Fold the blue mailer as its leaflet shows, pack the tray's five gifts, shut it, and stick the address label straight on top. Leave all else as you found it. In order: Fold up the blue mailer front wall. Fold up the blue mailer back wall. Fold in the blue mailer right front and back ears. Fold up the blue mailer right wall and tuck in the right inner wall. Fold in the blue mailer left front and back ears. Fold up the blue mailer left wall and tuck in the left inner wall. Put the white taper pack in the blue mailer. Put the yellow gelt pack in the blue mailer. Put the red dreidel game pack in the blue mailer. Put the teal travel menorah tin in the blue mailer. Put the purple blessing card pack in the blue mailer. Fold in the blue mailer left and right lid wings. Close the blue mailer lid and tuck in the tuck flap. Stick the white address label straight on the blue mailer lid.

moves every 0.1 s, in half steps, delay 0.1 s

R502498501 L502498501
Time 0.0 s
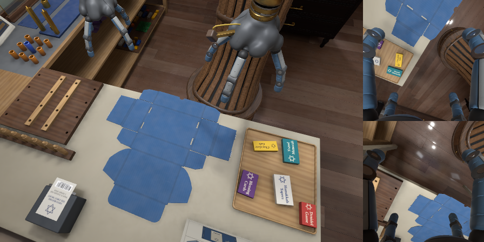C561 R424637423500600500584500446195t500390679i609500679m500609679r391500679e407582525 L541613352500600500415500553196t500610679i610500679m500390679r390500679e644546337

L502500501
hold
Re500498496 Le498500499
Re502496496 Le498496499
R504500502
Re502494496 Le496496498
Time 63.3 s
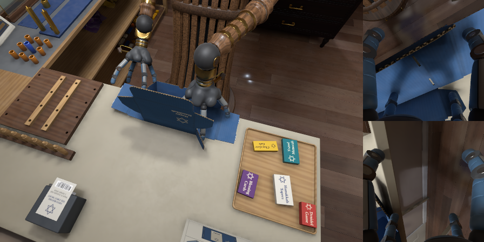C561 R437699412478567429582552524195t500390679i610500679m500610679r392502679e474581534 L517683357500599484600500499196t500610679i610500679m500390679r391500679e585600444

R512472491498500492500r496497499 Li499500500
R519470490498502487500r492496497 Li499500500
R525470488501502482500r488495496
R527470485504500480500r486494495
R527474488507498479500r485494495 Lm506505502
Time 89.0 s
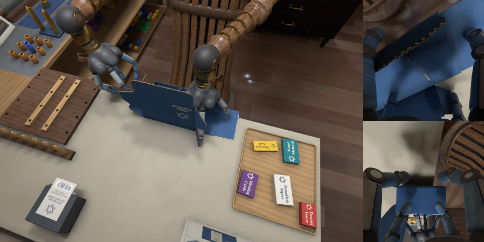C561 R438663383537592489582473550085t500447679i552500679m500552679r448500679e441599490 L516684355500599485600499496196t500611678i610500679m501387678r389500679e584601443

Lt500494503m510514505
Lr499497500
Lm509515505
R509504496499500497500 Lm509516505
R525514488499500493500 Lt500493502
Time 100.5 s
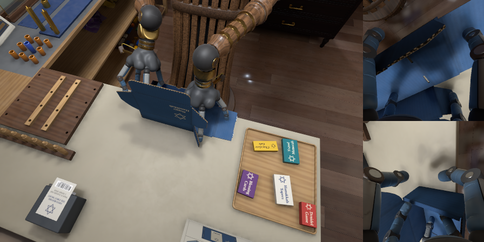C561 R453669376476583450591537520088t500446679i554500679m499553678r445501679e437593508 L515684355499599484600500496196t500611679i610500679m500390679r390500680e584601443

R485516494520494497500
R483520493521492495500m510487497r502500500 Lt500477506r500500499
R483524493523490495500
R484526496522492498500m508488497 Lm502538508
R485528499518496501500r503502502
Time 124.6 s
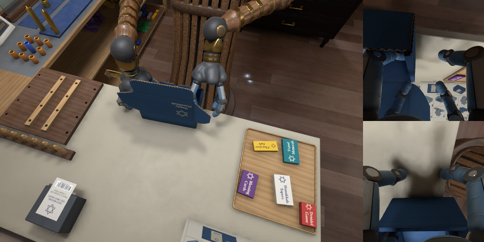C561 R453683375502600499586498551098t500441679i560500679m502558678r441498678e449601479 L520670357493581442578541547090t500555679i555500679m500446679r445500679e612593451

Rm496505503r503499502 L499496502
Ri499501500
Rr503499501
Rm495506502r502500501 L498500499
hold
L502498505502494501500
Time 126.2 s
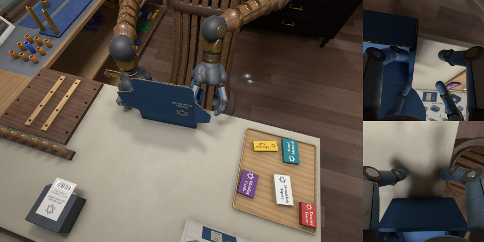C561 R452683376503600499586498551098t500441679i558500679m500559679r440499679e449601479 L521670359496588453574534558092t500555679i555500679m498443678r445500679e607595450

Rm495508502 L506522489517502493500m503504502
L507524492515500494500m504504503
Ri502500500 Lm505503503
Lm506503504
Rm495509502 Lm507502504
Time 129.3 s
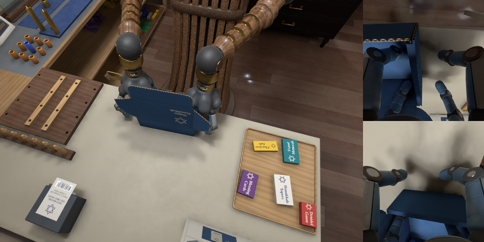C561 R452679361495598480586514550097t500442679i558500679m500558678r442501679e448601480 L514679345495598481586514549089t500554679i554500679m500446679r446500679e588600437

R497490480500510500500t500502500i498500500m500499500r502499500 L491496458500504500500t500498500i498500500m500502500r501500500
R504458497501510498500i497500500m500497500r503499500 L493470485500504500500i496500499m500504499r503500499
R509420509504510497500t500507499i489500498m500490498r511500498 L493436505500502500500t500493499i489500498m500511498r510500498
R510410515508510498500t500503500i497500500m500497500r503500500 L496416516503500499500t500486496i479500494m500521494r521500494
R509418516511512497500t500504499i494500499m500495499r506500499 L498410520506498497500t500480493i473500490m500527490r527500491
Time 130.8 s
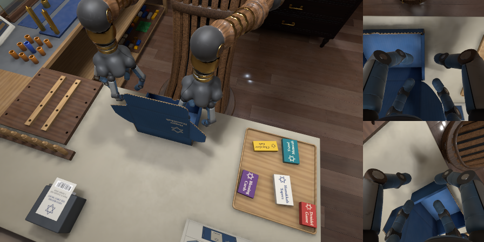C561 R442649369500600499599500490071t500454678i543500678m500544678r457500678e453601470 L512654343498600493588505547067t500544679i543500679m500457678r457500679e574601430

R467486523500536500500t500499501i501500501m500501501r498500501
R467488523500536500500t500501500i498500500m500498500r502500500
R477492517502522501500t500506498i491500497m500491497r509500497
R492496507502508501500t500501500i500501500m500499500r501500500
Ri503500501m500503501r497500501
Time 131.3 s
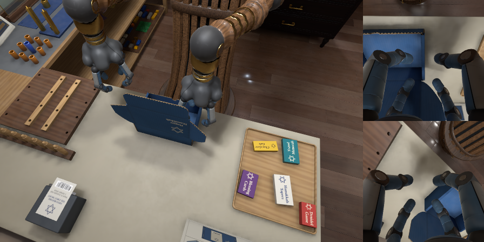C561 R434646374500600500593500463060t500459677i538500677m500538677r462500677e452601474 L512654343498600493588505547068t500544679i543500679m500457678r457500679e574601430

hold
hold
hold
R503498504
Ri501500500 L503500504
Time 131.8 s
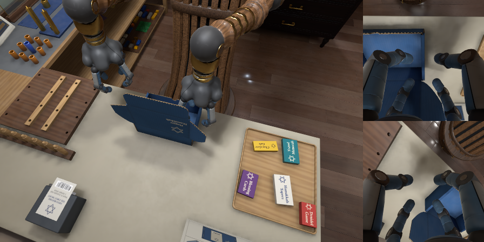C561 R434646374500600500593500463067t500457678i543500679m500543679r457500679e452601473 L512655343498600493588505547068t500544679i543500679m500457678r457500679e574601430

R503498504
hold
R501498503 L502498501
hold
L514502499t500504500i505500500m500495500r495500500
L547510494t500510500i511500500m500489500r490500500
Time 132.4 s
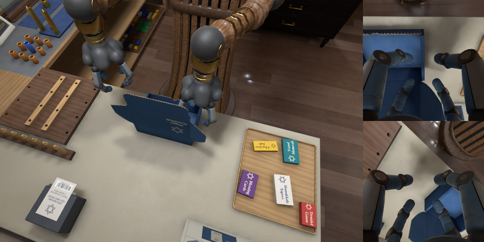C561 R434646374500600500593500463067t500457678i544500679m500543679r457500679e452601474 L512655343498600493588505547068t500544679i543500679m500457678r457500679e574601430

L576514489t500513500i514500500m500486500r486500500
L595508484e541498513
L599502477
L595502468500498500500
L589502458501496498500
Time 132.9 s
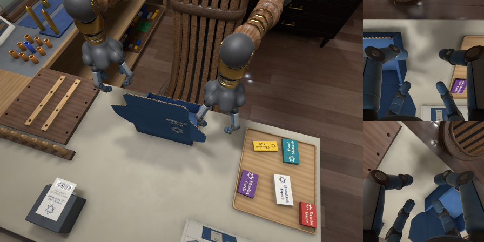C561 R434645374500600500593500463067t500457678i544500679m500543679r457500679e452601474 L532657339498600494588505547095t500557679i557500679m500443679r443500679e583601434

L581504448501496498500
L575506438501494498500
L569506428501492498500
L563506423501492498500
L561506422502492496500
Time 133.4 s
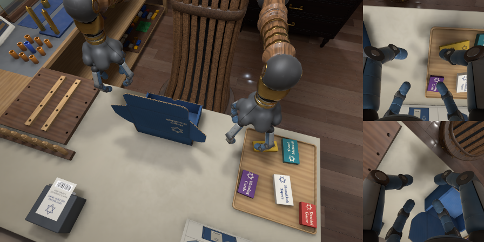C561 R434646374499600500593500463067t500457678i544500679m500543679r457500679e452601474 L554659322498600496586504551096t500558679i558500679m500442679r442500679e575601427

L558506422502492496500
L558506422502492496500
L559506421500490496500e442470407
L560506419499490497500
L559506421500492496500
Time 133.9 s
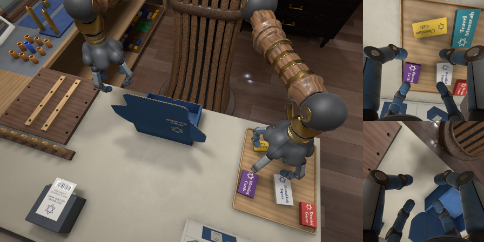C561 R434646374499600500593501463067t500457678i544500679m500543679r457500679e452601474 L571661300499600499582502558096t500558679i558500679m500442679r442500679e556596404

L562504420500492496500
L551502432499492497500
L526498464
hold
L499494502497500496500
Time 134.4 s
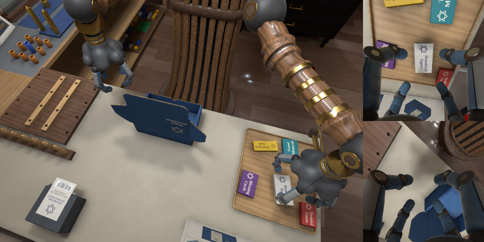C561 R434646374499600500593501463067t500457678i544500679m500543679r457500679e452601474 L585664282499600501578500563096t500558679i558500679m500442679r442500679e554586381

hold
L497498501
hold
hold
L497500501
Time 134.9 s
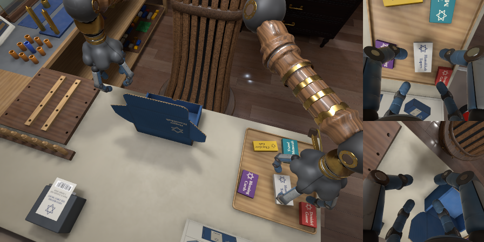C561 R434646374499600500593500463067t500457678i544500679m500543679r457500679e452601474 L585663282500600500578500563096t500558679i558500679m500442679r442500679e554586382

hold
hold
hold
hold
L501532503500502500500
L501566503
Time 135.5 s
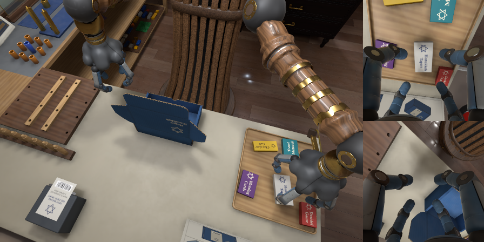C561 R434646374499600500593501463067t500457678i544500679m500543679r457500679e452601474 L584663282500600500578500563096t500558679i558500679m500442679r442500679e554586382

L500568504500502500500
L501554503
L501544503
L501534503
L498518504
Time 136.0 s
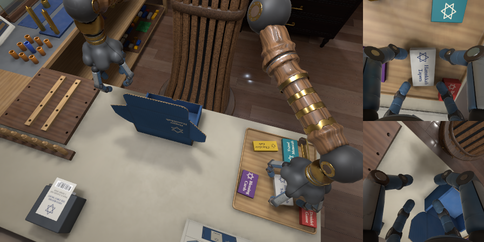C561 R434646374499600500593501463067t500457678i544500679m500543679r457500679e452601474 L584680282500600501579499562096t500558679i558500679m500442679r442500679e557585380

L500504504
hold
Lt500497499i497500500m500502500r502501500
Lt500491499i492500500m500508500r508501500
Lt500499500i499500500m500501500r501501500
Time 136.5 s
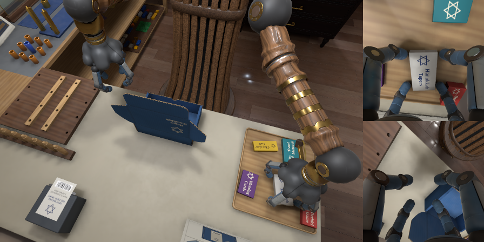C561 R434646374499600500593500463067t500457678i544500679m500543679r457500679e452601474 L584682282500600500579500561095t500557679i558500679m500442679r443499678e557586380

Lt500496499i494500499m500506499r505500499
Lt500493498i489500497m500511497r511500497
Lt500488497i484500496m500516496r516500496
hold
Li489503498m498511498r510498498
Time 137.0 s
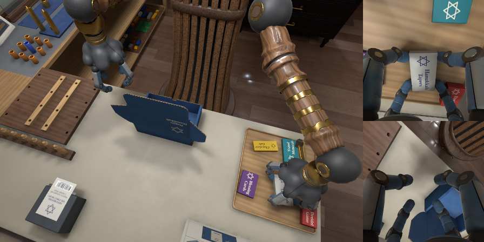C561 R434646374499600500593501463067t500457678i544500679m500543679r457500679e452601474 L584683282500600500579500562079t500549678i549498677m502451677r452501677e557586380

Lm496509498r508496498
Li490505497r508495498
Li490506497
hold
hold
Li490507497m495509497r508494498
hold
L501496503
Li490508497r508493498
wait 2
L499464502i490509497m494509498r509492498e488498500
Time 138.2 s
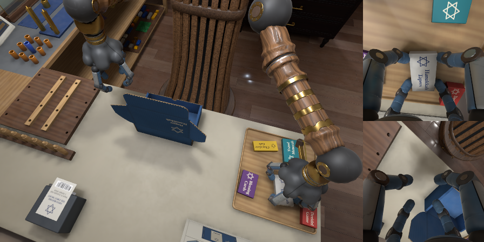C561 R434646374499600500593501463067t500457678i544500679m500543679r457500679e452601474 L585682282500600500579500562076t500548678i548498678m502453677r453502677e557586380

L496432507e483504511
L484426530e483516536
L473436554i490510497m493509497
L462452575
L454466584
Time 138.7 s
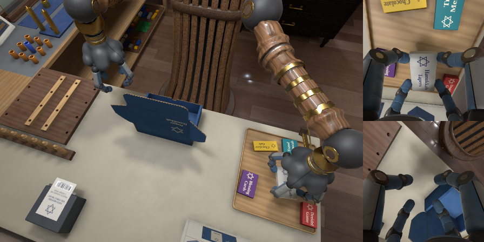C561 R434646374499600500593501463067t500457678i544500679m500543679r457500679e452601474 L582668288501600500579500562077t500548678i548498678m502452678r453502678e554590389

L448474588502502501500m492509497r509491497
L444478586501504503500
L441482584503506504500
L437486582504508502500
L432488579504510502500
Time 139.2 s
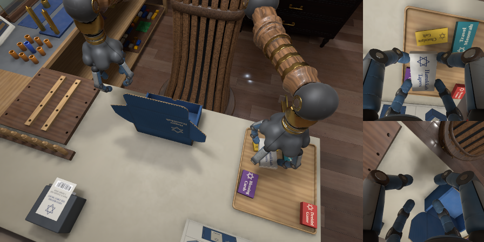C561 R434646374500600500593500463067t500457678i544500679m500543679r457500679e452601474 L567660311501600499580500560077t500548678i548499678m502453678r453502678e563599416

L428490577504512502500
L426492573504510502500m491509497r509490497
L421494569503510504500
L416496561503508504500
L409496553502506501500
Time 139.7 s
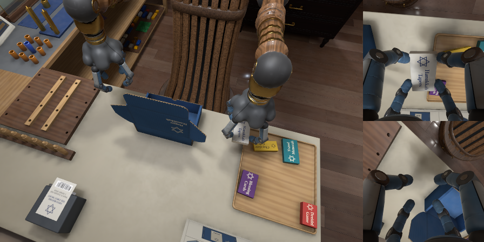C561 R434646374500600500593500463067t500457678i544500679m500543679r457500679e452601474 L547658331501600499586500552077t500548678i548499678m502452678r453501678e578601430

L405496544502504501500m490509497
L403496536
L401498530
L402498526
L402498526
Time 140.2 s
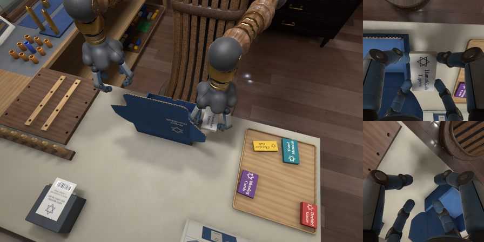C561 R434646374499600500593501463067t500457678i544500679m500543679r457500679e452601474 L521657342501600500587499549077t500548678i548498678m502452678r453501678e575601430

L403498527
L402498526
L410498524
L446498516
hold
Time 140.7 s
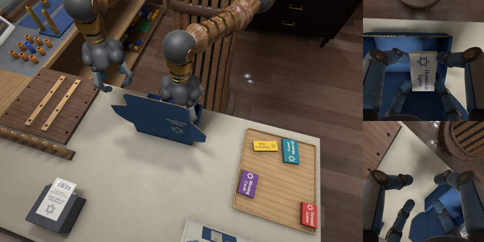C561 R434646374500600500593500463067t500457678i544500679m500543679r457500679e452601474 L494658348501600500587499550077t500548678i548498678m502452678r453501678e562601426

hold
hold
hold
hold
L502500501
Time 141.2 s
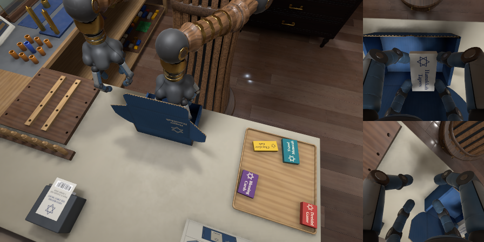C561 R434646374500600500593500463067t500457678i544500679m500543679r457500679e452601474 L492657349500600500587500549077t500548678i548498678m502452678r453501678e561600425

L503500499
hold
hold
hold
L500540500500502500500
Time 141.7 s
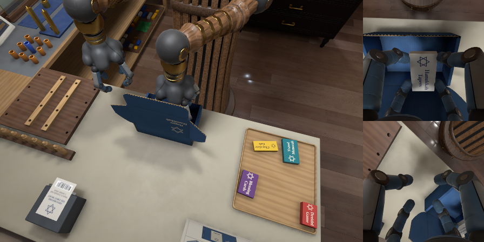C561 R434646374500600500593500463067t500457678i544500679m500543679r457500679e452601474 L492658349500600500587500549077t500548678i548498678m502452678r453501678e561600425

L499582497
L500596496
L500588496
L500566500
L501540503t501495499i493504498m493507498r507496498
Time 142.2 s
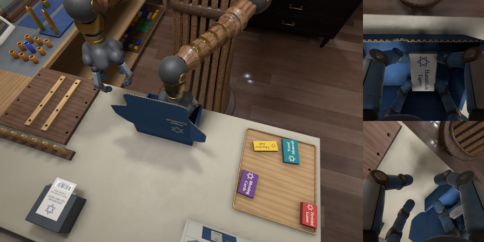C561 R434646374500600500593500463067t500457678i544500679m500543679r457500679e452601474 L492679347501600501587499549077t500548678i548498678m502452678r453501678e560600425

L501518503t500498499i497502499m497502499r502498499
Lt500501500i501500500m500499500r499500500
Lt500501500r499499500
Lt500502500i502501500m500498500r498499500
Lt500502500i502501500m499498500r498499500
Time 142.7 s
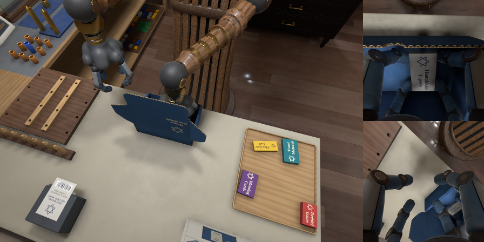C561 R434646374500600500593500463067t500457678i544500679m500543679r457500679e452601474 L492683347500600500587500549079t500550678i549497678m503451678r452503678e560600425

Lt500502500i502502500m499498500r498499500
Lr498499500
Lr499499500
Lt500499500
L502500501
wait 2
L503454504
L503410506
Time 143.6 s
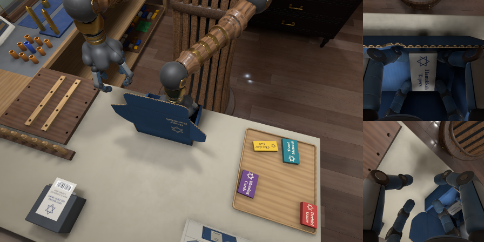C561 R434646374500600500593500463067t500457678i544500679m500543679r457500679e452601474 L492682348501600500587499549083t500551678i552499678m502449678r449501678e560600425

L511398506t500501500i501500500m500499500r498500500
L524406502t500500501i499501501m498500501r501499501
L554430493t500497501i497501501m498503501r503499501
L581458485t500497501r503499501
L596480479t500496500i496500500m499504500r503499500
